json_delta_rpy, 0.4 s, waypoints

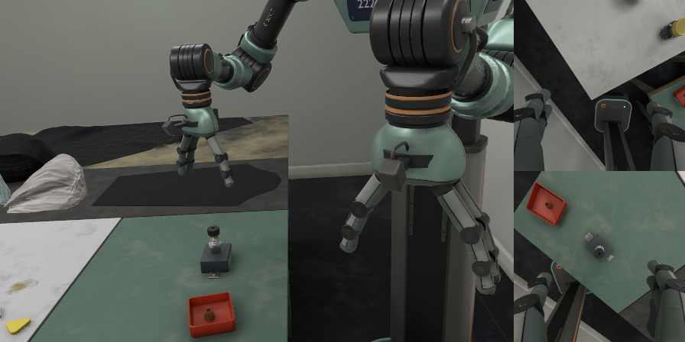R 347 -343 219, 0 0 -100, -16 -99 0, 126, tips 0 -75 145, 12 73 146, -12 74 146. L 592 189 288, 0 0 -100, 0 -100 0, 126, tips 0 75 145, 12 -74 147, -12 -74 147. Camera 1042 343 557, -74 -58 -33, -59 80 -8

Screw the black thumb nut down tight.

{"right": {"position": {"x": 0.5, "y": -0.4, "z": 42.7}, "rotation": {"roll": 0.1, "pitch": 0.2, "yaw": 0.0}, "thumb": {"thumb_x": 0.0, "thumb_y": -0.2, "thumb_z": 0.0}, "index": {"index_x": 0.0, "index_y": 0.6, "index_z": -0.3}, "middle": {"middle_x": 0.0, "middle_y": -0.3, "middle_z": -0.5}}, "left": {"position": {"x": 0.0, "y": 0.1, "z": 0.0}}}
